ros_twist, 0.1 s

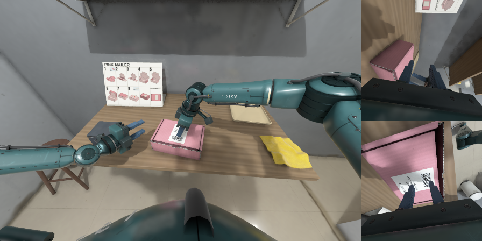R 496 47 116, 6 27 -96, -99 17 -1, 37. L 471 217 147, 85 -49 -18, 16 -8 98, 40. Base. Head 6 41. Camera 113 9 516, 75 7 -66, 10 -100 0

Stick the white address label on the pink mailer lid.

right_twist: {linear: {x: -0.011, y: -0.158, z: 0.116}, angular: {x: 0.00, y: -0.01, z: 0.05}}
right_gripper: {position: 0.045}
left_twist: {linear: {x: 0.000, y: 0.000, z: 0.000}, angular: {x: 0.00, y: 0.00, z: 0.00}}
left_gripper: {position: 0.040}
cmd_vel: {linear: {x: 0.000, y: 0.000}, angular: {z: 0.00}}
head: {pan: 0.00, tilt: 0.00}
